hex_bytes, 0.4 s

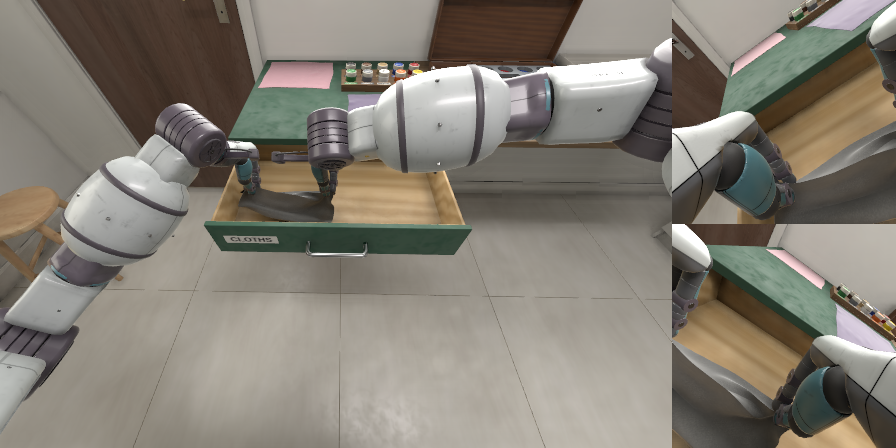R -28 471 492, 0 100 -1, 2 1 100, 0, tips 20 49 154, 30 62 155, 3 60 153. L -229 472 503, 0 100 -1, -1 -1 -100, 0, tips 21 -45 153, 31 -62 155, 6 -64 154. Base. Camera 1223, 0 79 62, 100 0 0

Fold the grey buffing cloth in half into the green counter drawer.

7FF7FE717800800800FFF800800800800800800800800800800803717800800800FFF800800800800800800800800800800800800
